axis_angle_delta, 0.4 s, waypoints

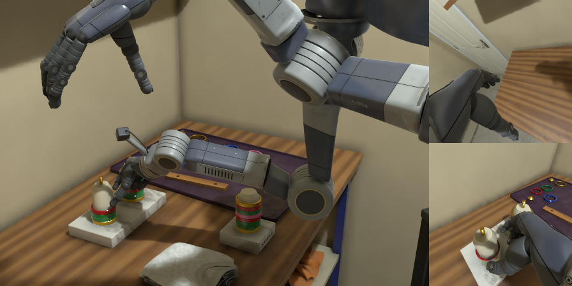R 464 -505 103, 60 -12 -79, -21 -98 0, 44, tips 15 6 125, 15 87 126, 6 44 73, -10 40 65, -21 38 58. L 513 -39 507, 0 0 -100, -100 0 0, 96, tips 15 12 123, 21 -106 124, 4 -106 125, -13 -107 122, -28 -104 102. Base. Camera 571 643 721, -27 -88 -40, -95 30 -1

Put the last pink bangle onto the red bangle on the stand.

right position: -7.8 -3.4 3.0; rotation: 0.01 0.01 -1.00 7.0; gripper: 4.4; thumb: 0.0 0.0 0.0; index: 0.0 -0.1 0.0; middle: 0.0 0.0 0.1; ring: 0.0 0.0 0.1; little: 0.0 0.1 0.1
left position: -0.1 0.0 0.0; rotation: -0.96 -0.27 0.06 0.1
base: 0.0 0.0 0.0
